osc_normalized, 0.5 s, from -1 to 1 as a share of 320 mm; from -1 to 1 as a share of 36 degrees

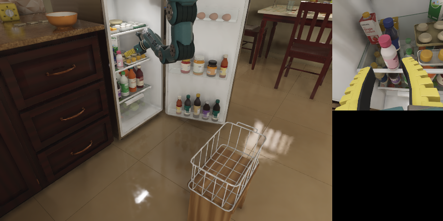R 392 -419 655, 84 -20 -50, -23 -97 -1, 51. Base. Camera -95 993 1133, 13 -83 -54, -99 -16 1

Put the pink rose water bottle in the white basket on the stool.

[0.184, -0.048, 0.002, -0.013, 0.001, -0.009, -0.09, 0.000, 0.000, 0.000]
